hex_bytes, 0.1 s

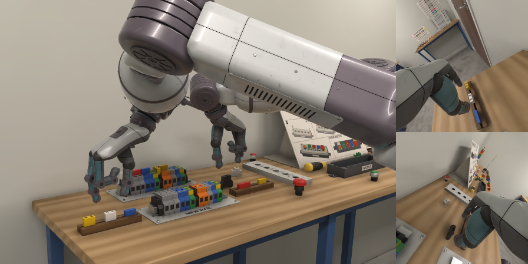R 101 357 1309, 3 100 2, 77 -3 64, 36, tips 21 20 153, 21 97 154, 9 55 92. L -200 360 1011, -2 100 -1, 77 3 64, 32, tips 22 -22 153, 21 -94 155, 9 -54 92. Camera 451, 0 20 98, 100 -2 0

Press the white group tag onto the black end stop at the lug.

800800800800800800B51800800800800800800800800800800800800800800800BA5800800800800800800800800800
